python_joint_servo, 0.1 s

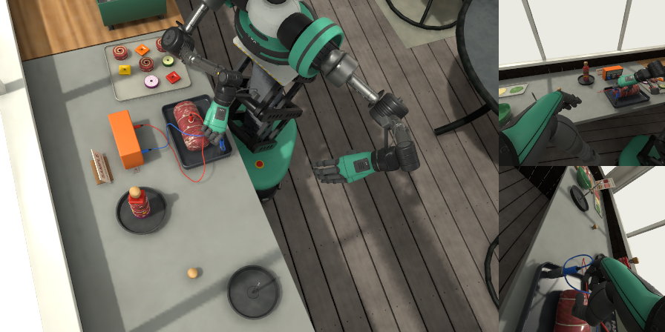R joints 58 5 -68 109 19 -96 28, 421 122 95, 23 -23 -95, 73 69 1, 11, tips 18 28 107, 17 66 108, 6 43 74, -10 40 66, -21 39 59. L joints -32 70 79 89 121 -105 -8, 297 500 306, -13 -53 -83, -95 30 -4, 96, tips 15 12 123, 21 -106 124, 4 -106 125, -13 -107 122, -28 -104 102. Torso joints 266. Base. Camera 947 648 1422, -37 -24 -90, -71 70 10
right.servo_j([1.011, 0.081, -1.179, 1.898, 0.323, -1.677, 0.483])
right.gripper.move(0.011)
right.move_thumb(0.018, 0.028, 0.107)
right.move_index(0.017, 0.066, 0.108)
right.move_middle(0.006, 0.043, 0.074)
right.move_ring(-0.010, 0.040, 0.066)
right.move_little(-0.021, 0.039, 0.059)
left.servo_j([-0.564, 1.224, 1.379, 1.557, 2.112, -1.837, -0.146])
left.gripper.move(0.096)
left.move_thumb(0.015, 0.012, 0.123)
left.move_index(0.021, -0.106, 0.124)
left.move_middle(0.004, -0.106, 0.125)
left.move_ring(-0.013, -0.107, 0.122)
left.move_little(-0.028, -0.104, 0.102)
torso.move(0.266)
base.move(0.000, 0.000, 0.000)

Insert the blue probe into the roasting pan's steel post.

right.servo_j([0.997, 0.095, -1.189, 1.896, 0.312, -1.654, 0.484])
right.move_index(0.017, 0.066, 0.107)
right.move_middle(0.006, 0.043, 0.073)
